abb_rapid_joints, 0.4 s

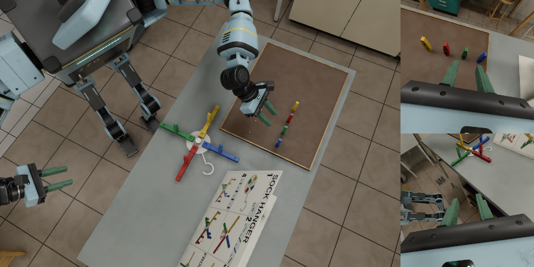R joints 61 64 -5 107 -61 88 -49, 458 -314 171, 11 81 -58, 99 -13 0, 37. L joints 137 47 -114 96 -128 65 87, 686 342 100, 67 29 -69, 41 -91 2, 37. Torso joints 343. Base. Camera 919 -109 1058, -33 21 -92, 61 79 -4
T_ROB_R: MoveAbsJ [61.1,63.8,-4.9,107.2,-60.6,88.2,-48.9], vmax, fine, tool0;
T_ROB_R: g_MoveTo 37.1;
T_ROB_L: MoveAbsJ [137.4,46.7,-114.4,95.7,-128.2,65.5,86.9], vmax, fine, tool0;
T_ROB_L: g_MoveTo 37.3;
Set_torso [342.8];
Set_base [0.0,0.0,0.0];

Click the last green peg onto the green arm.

T_ROB_L: MoveAbsJ [134.4,45.9,-114.4,89.5,-128.4,61.1,84.2], vmax, fine, tool0;
